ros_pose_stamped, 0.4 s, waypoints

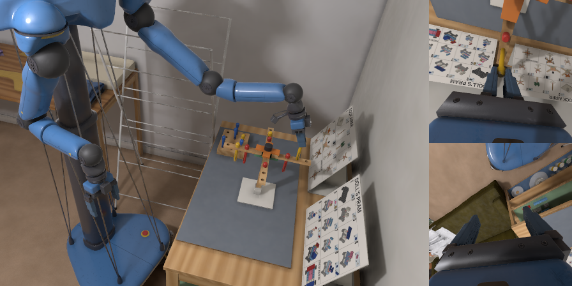R 223 -236 973, 14 -2 -99, 14 99 0, 94. L 769 317 1125, 35 8 -93, -25 97 -1, 18. Base. Camera 927 -877 2004, -32 71 -63, 88 46 7
right_pose: {position: {x: 0.2235, y: -0.2365, z: 0.9728}, orientation: {x: 0.071, y: 0.995, z: -0.005, w: 0.069}}
right_gripper: {position: 0.0940}
left_pose: {position: {x: 0.7691, y: 0.3172, z: 1.1251}, orientation: {x: -0.126, y: 0.975, z: 0.017, w: 0.183}}
left_gripper: {position: 0.0175}
base: {forward: 0.0000, left: 0.0000, turn_left: 0.000}

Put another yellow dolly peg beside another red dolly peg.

right_pose: {position: {x: 0.2248, y: -0.2359, z: 0.9728}, orientation: {x: 0.071, y: 0.995, z: -0.005, w: 0.069}}
left_pose: {position: {x: 0.7689, y: 0.3168, z: 1.0841}, orientation: {x: -0.126, y: 0.977, z: 0.017, w: 0.172}}
left_gripper: {position: 0.0000}
base: {forward: 0.0000, left: 0.0001, turn_left: 0.000}
